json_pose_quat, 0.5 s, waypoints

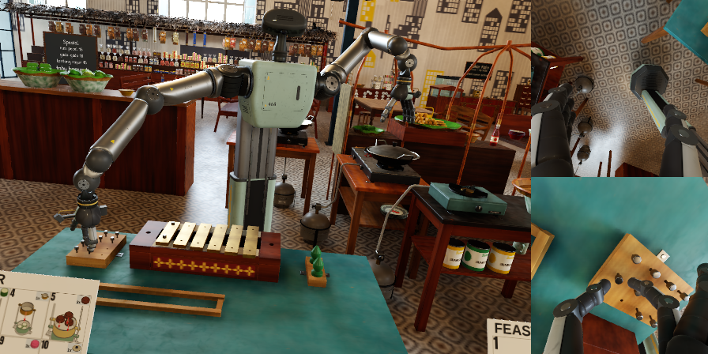R 305 -772 871, -9 -2 -100, -96 -27 9, 24, tips 0 -22 145, 23 102 129, 0 20 147, -23 103 129. L 314 462 1305, 0 0 -100, 0 -100 0, 126, tips 0 76 145, 23 -74 147, 0 -74 147, -23 -74 147. Base. Camera 1542 -759 1517, -85 43 -31, 42 90 9
{"right": {"position": [0.305, -0.772, 0.871], "rotation": [0.036, 0.795, -0.605, -0.029], "gripper": 0.024, "thumb": [0.000, -0.022, 0.145], "index": [0.023, 0.102, 0.129], "middle": [0.000, 0.020, 0.147], "ring": [-0.023, 0.103, 0.129]}, "left": {"position": [0.314, 0.462, 1.305], "rotation": [0.000, 1.000, 0.000, -0.001], "gripper": 0.126, "thumb": [0.000, 0.076, 0.145], "index": [0.023, -0.074, 0.147], "middle": [0.000, -0.074, 0.147], "ring": [-0.023, -0.074, 0.147]}, "base": [0.000, 0.000, 0.000]}

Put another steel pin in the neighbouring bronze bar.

{"right": {"position": [0.304, -0.772, 0.861], "rotation": [0.038, 0.795, -0.605, -0.026]}}
